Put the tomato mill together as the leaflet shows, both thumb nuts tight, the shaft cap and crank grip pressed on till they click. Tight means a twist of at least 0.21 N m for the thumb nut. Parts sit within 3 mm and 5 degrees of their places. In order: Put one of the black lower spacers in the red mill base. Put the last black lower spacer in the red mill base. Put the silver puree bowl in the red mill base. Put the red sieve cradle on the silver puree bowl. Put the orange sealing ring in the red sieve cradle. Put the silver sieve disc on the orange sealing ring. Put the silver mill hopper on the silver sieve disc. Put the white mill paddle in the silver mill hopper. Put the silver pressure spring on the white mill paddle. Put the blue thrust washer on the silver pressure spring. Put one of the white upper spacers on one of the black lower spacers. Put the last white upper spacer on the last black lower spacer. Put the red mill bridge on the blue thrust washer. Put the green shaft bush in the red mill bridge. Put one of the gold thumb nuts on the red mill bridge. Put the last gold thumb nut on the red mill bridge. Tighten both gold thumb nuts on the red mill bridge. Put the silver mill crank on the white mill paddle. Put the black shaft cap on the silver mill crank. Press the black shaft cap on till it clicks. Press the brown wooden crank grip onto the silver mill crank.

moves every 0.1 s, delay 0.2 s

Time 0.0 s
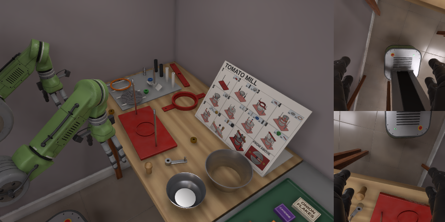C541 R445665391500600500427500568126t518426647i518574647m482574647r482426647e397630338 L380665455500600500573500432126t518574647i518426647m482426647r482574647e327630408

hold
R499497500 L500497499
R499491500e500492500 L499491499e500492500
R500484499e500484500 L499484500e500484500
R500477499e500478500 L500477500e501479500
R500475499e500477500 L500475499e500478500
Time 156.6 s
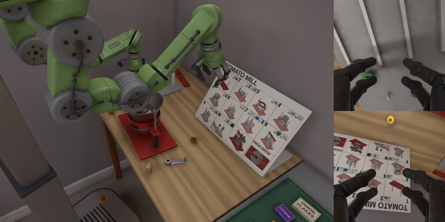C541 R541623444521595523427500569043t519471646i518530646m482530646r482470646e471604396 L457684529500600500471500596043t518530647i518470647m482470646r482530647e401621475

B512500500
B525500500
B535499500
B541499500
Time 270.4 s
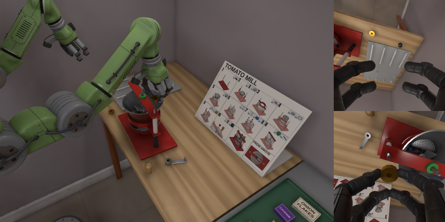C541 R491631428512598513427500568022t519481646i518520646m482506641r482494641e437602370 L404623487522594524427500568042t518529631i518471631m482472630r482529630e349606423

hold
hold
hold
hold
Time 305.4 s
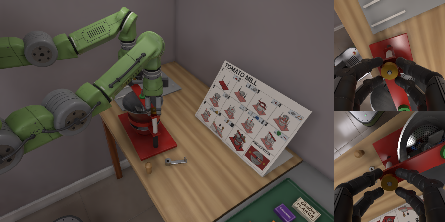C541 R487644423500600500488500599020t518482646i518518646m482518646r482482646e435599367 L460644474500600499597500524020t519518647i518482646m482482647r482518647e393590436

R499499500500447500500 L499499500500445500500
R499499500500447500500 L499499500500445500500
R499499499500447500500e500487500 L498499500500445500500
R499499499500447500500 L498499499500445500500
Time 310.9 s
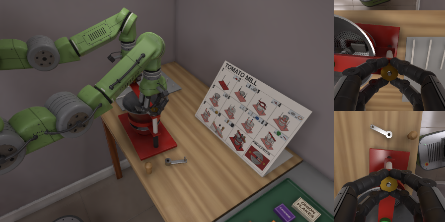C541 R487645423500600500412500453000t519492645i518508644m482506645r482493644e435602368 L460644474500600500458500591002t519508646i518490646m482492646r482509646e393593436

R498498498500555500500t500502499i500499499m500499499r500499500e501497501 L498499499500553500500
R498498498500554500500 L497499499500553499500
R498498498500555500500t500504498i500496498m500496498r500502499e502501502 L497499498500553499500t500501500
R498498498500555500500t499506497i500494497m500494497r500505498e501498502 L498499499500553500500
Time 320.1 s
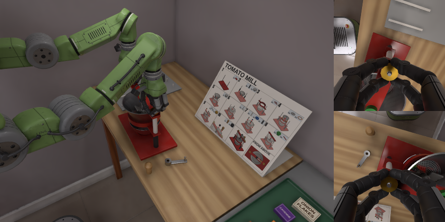C541 R487645423500600500433499574000t519493645i518507645m482508646r482492645e436605368 L460645474500600500576501565002t519509646i518490646m482492646r482510646e393592436

R498498499500555500500t500501500i500498500m500497499r500502500e501499501 L497499499500554499500
R498498498500555500500t499500500i500499500m500498499r500501500e501498501 L498499499500554499500m500498501
R498498499500555500500t499499500i500501500m500499499r500499500e501499501 L498499499500553500500
R498499499500555500500e501500502 L498499499500553500500
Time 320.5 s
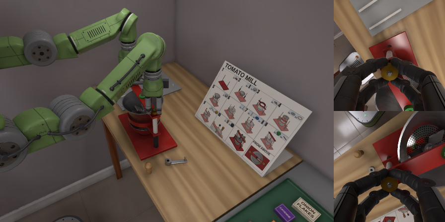C541 R487645423500600500508500600000t519493645i518508645m482508646r482492646e436605368 L460645474500600500600500492003t519509646i518490646m482492646r482510647e393589436

R498499499500555499500m500499499r500499500e501500502 L498498499500553500500
R498498499500555499500 L498499499500553500500
R498498499500555500500t500501500i500497499m500496499r500502499 L498499498500554500500
R499498499500555500500t500503499i500495498m500493498r500504498 L498498498500554499500
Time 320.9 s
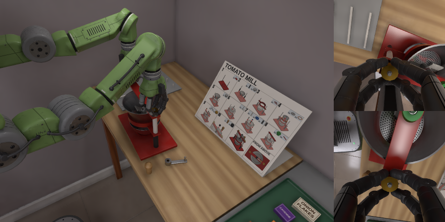C541 R487645423500600500577500563001t518492645i518509645m482510646r482492645e436605368 L460645474499600500566501425003t519509646i518490646m482491646r482510647e393585436

R499498499500548500500 L498499499500547499500
R498498499500528499500t500502499i500497499m500495498r500503499 L498499499500527500500
Rt500501500i500498500m500497499r500502500
Rt499500500i500499500m500498499r500501500
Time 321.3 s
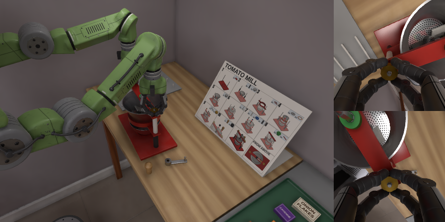C541 R487645423500600499600500496000t519492645i518508645m482508646r482492645e437608369 L460645474500600500500500400004t519509646i518490646m482491646r482510647e392582436

Rt500499500i500500501m500499499r500499500
R498499498501498500500t500499500i500501500 L498499499500499500500t499501500i500501500
R498499498501495500500t500497501i500503500m500502500r500497500 L498499499500496500500t499503500i500498500m500497500r500502500
R499500499500487500500t500493501i500507500m500506501r500493501 L498500499500487500500t500507500i500495500m500494500r500506500
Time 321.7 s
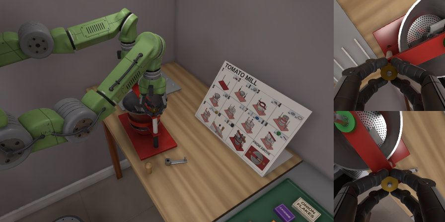C541 R487645423501600500600499493001t519492646i518509646m482509646r482491646e436608370 L460645474500600500498500400004t519509646i518490646m482490647r482510647e392582436

R499500499499469500500t500491501i500508501m500509501r500491501 L498500499500469500500t500508500i500493500m500492500r500508500
R498499499500453500500i500508501m500508501e499489499 L498499499500454500500t500506500i500493500m500493500
R498499499500447500500 L498499500500448500500i500494500m500496500
R499499499500446500500i500502500m500501500 L498499500500448500500i500498500
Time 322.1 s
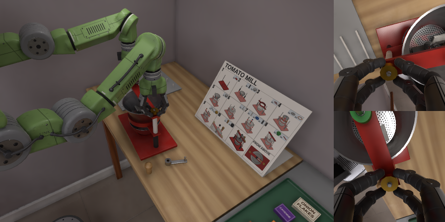C541 R487645423500600500597500525015t519484647i518515646m482515647r482484646e436608369 L460645474499600500529500404016t519517646i518485646m482484646r482516647e393583436

R499499500500446500500 L498499500501448500500
R499499500500446500500 L498499499501447500500i500501500
R498499499500446500500 L498500499500447500500
R498499499500446500500 L499499499500448499500
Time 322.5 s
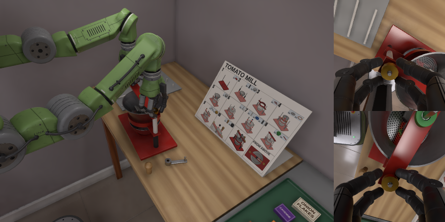C541 R487645423500600501549499587020t519482647i518518647m482518647r482482647e435604368 L460645474499600500588501452021t518518646i518481646m482482646r482518647e393586436

R499499499500446500500 L498499499500448500500
R499499500500446500500e500487500 L498500499500447500500
R499499500500446500500 L499499500500447500500
R498499499500446499500 L498499500500448500500
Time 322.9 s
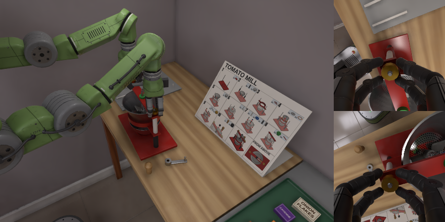C541 R487645422500600501472499596020t519482647i518518647m482518647r482482647e435600367 L460645474500600500596500527020t518518646i518482646m482482646r482518647e393590436

R499499499500446499500 L498499499500448500500
R498499500500445500500 L498499499500447500500
R498499500500446500500 L499499499500447500500
R499499499500446500500 L498499500500447500500
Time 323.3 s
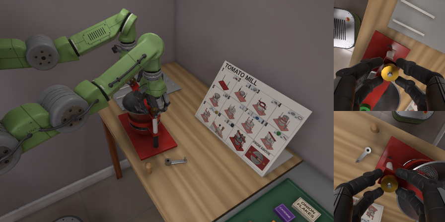C541 R487645423500600500411500546020t519482647i518518647m482518647r482482647e434596367 L460645474500600500549500587020t518518646i518482646m482482646r482518647e393593436

R499499499500446500500e501487501 L498499499500448500500
R499499499500446500500e501492501 L499499499500448500500e502500501
R498499499500446499500 L499499499500447500500
R498499500500446499500e501501502 L498499500500447500500e502499501
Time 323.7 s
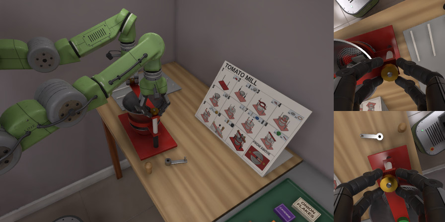C541 R487645423499600500405499469020t519482647i518518647m482518647r482482647e434591366 L460645474500600500474500597020t518518646i518482646m482482646r482518647e393595436

R498499500500446500500 L498499500500448500500
R499499500500446500500e502500502 L498499500500448500500e502498502
R499500499500445500500 L498499499500447500500
R499499499500445500500 L498499499500447500500
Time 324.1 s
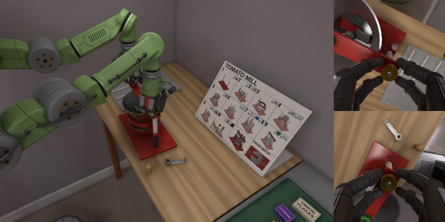C541 R486645423500600500456499410020t519482647i518518647m482518647r482482647e434590366 L460645474500600500414500551020t518518646i518482646m482482646r482518647e394596436

R498499499500446500500 L498499499500447499500
R499499499500446500500 L498499499500448499500
R498499499500446500500e502511502 L498499499500447500500e501500501
R498499500500446500500 L498499500500447500500
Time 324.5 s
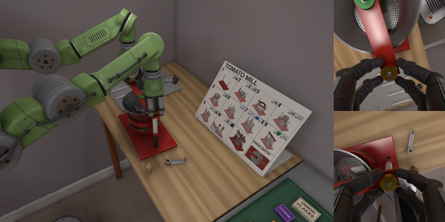C541 R487645422500600499534499406020t519482647i518518647m482518647r482482647e434588366 L460645474500600500403500475020t518518646i518482646m482482646r482518647e394597436

R498500500500446500500 L498500500500448500500
R499499500500452500500 L499498500500454500500
R499499499500472500500e502505501 L499499499500473500500e502497502
hold
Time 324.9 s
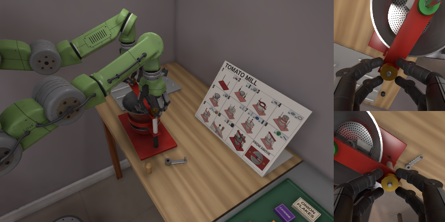C541 R486645423500600499591500458020t519482647i518518647m482518647r482482647e434589366 L460645474500600500447500415020t518518646i518482646m482482646r482518647e394598437

hold
hold
R499502499t500504500i500496500m500495500r500504500 L498501499t500496500i500503500m500504500r500495500
Rt500505500i500495500m500494500r500505500 Lt500495500i500504500m500505500r500494500
Rt500505500i500495500m500494500r500505500 Li500505500r500494500
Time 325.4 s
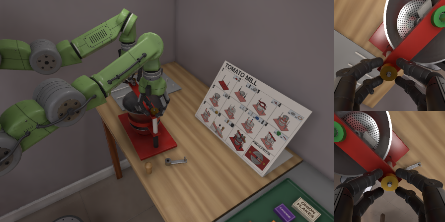C541 R487645422500600500596500473020t519482647i518518647m482518647r482482647e434590366 L460645474500600500461500408020t518518646i518482646m482482646r482518647e394597437

R499501500500500500500t500505500i500495500m500494500r500505500 L498500500t500496500i500505500m500505500r500494500
R499501500t500505500i500499500m500494500r500505500 Lt500496500i500505500m500505500r500494499
Rt500505500m500499500r500505500 Lt500496500i500499500m500505500r500494500
R498501499500507500500t499500500r500505500 L498500499500506500500t500496500i500499500m500502500r500499499
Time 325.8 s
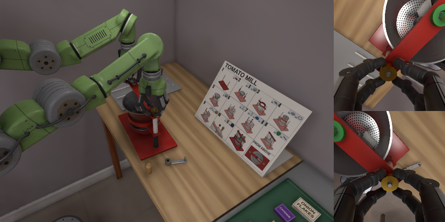C541 R487645423500600500596500473010t519488647i518514647m482512647r482487647e434591366 L460645474500600500460500408011t518513646i518486647m482487647r482512647e394598437

R499501499500527500500t500502499i500496499m500494498r500503499 L498500499500526500500t500495500m500500499
R499501499500545500500t500513494i500480491m500477489r500517491 L499500500500544500500t500495497i500513495m500512495r500488494
R499501500500554500500t500524487i500468482m500464479r500529481 L499500500500552500500t500486492i500528487m500526487r500473486
R499501500500556500500t500529483i500465478m500458472r500532478 L499500499500553500500t499481488i500537479m500532480r500463478
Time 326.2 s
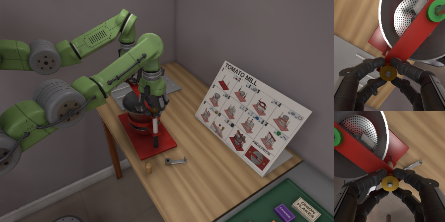C541 R486645423500600500591500458009t518489647i518514647m482512648r482492647e434592366 L460645474500600500446500416007t519507646i518484647m482489647r482510647e394597436

R498501500500556500500t499526485i500469480m500460474r500524484 L499500499500554500500t499486491i500537480m500526484r500462478
R496501502500556500500i500471480m500458471r500522484 L498501498499555500500t499491494i500542475m500519486r500456473
R495501503500556500500t499519488 L498502498499556500500i500548471m500509495r500451468
R496501504501556500500t499520487i500470479m500455469r500520485 L498501499500555500500t500492497m500512494r500452468
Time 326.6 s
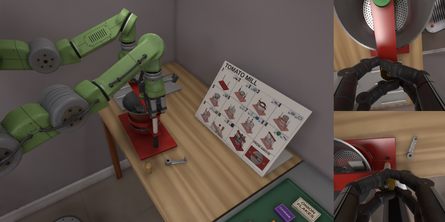C541 R487645421500600500534499406000t520497643i518505644m482513649r482504640e434596367 L460645474500600501403500475000t518490636i518479649m482514634r482518650e394596437

R497501504501556500500 L498501500500555500500
R499501503500556500500t499496503i500501502m500491498r500490507 L499501500499554500500t500513509i500505499m500483513r500493497
R499501502500556500500t499497504i500505503 L499501500500554500500t500511509i500507499m500485513
R500501502500555500500 L499502500500554500500i500508499r500492497
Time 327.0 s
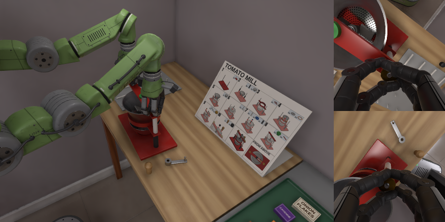C541 R486645422500600500455500411000t520498643i518505644m482513649r482506639e435600367 L460645474500600500415500553000t518493638i518487647m482511633r482514649e393594436

R501501501500555500500t499503498i500490495m500479490r500502500 L499504499500553501500t499507504i500513494m500490507r500482493
R501502501500556500500t499515491i500471484m500463479r500517490 L499504499500553501500t499497498i500529484m500505499r500465483
R502502500499556500500t498524484i500462474m500451467r500527480e502503502 L499505498500553501500t499487492i500541472m500516489r500453471
R504502501500556500500i500465476m500447466r500522483e501499501 L499504499499554501500t499485491i500542470m500519487r500451467
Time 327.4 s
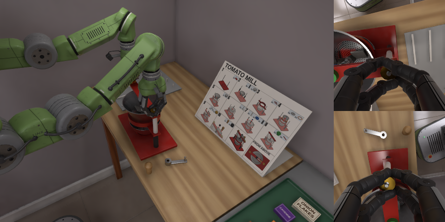C541 R486645422500600501404500471000t520497646i518508646m482515650r482504642e436604368 L460644474501600500478500597000t520495641i518488649m482509638r482517650e393592436

R506502503500557498500r500516487e501499501 L499504499499554501500
R507501504499558498500t500525484r500514489e501504503 L499503501500553500500m500517489
R508501504499558498500e502503502 L499503501500553500500
R508500503499558498500e501501501 L499503502500553501500
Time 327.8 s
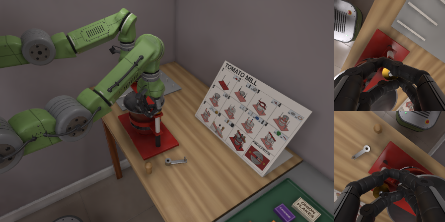C541 R484645421498600501412498547000t519496646i518505645m482520651r482515636e436605368 L460644473500600500554500584000t519495640i518490648m482510636r482516650e393588436

R508501501499558498500e501501501 L498503502500553501500
R509501500499559497500e502502501 L497503499499554501500r500449466
R509501500499558497500r500519488e502503503 L496504496499554502500r500447465e499498499
R507503499500557499500m500453467e502503502 L496505493499555503500m500510492r500445464e499504499
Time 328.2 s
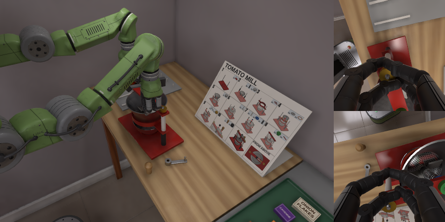C541 R484645422498600500473499596000t519496646i518505645m482515650r482510637e436605368 L461644475501600501597498523000t519495640i518489648m482514636r482519651e393585436

R503504496500557500500e501504501 L495503492499555502500e500503499
R504504491499558500500e503503501 L493503491499556502500i500542470m500511492e500500500
R505504489499557500500e503501502 L493502491500556502500r500447465e501499501
R508504489499558500500e505502502 L496502492500555502500r500449466e502497501
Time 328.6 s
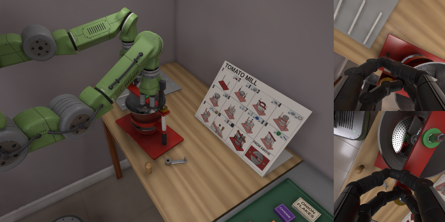C541 R485644425500600501552499586000t519496646i518505645m482514650r482509637e435606369 L461645476502600501586499448000t519495640i518489648m482515634r482519651e393585436

R506504494500557501500e506504503 L498503492500555503500e502498501
R502501498500549501500e504501504 L496504495499548502500e501499501
R499500498499529500500 L491503498499528502500
R497501497 L488503500499510501500
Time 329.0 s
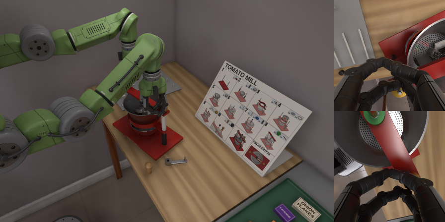C541 R487645423500600501598500520000t519495646i518504645m482514650r482509637e436607369 L462644474501600501522501403000t519495641i518489648m482512635r482515650e393584436

Ri500469477e503507502
hold
hold
Ri500468476 Lr500454467
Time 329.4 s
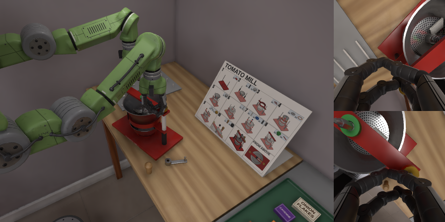C541 R487645423501600500600499495000t519493647i518502645m482514650r482509637e436607369 L462644475501600500498500400000t519495641i518489648m482509635r482513650e393583436

Rm500453469 Lr500455469
Rt499521487i500476483m500460475r500512494 Lt499492495i500534478m500511496r500462476
Rt499503496i500497496m500482489r500491505 Lt499510502i500513491m500491506r500485489
Rt499487500i500516501m500504496r500472509 Lt500525505i500492497m500473510r500506496
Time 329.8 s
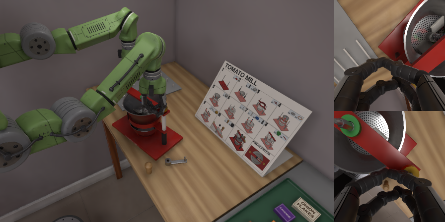C541 R487645423501600500600499495000t519493647i518502645m482514650r482509637e436607369 L461644475501600500497500400000t519495641i518489648m482508636r482512650e393583436

Rt500484501i500520503m500509497r500470509 Lt500526506i500487498m500472510r500512497
Ri500522504 Lm500481505r500518500
Ri500524505 Lr500522504
Ri500525504m500503500 Li500497501r500524505
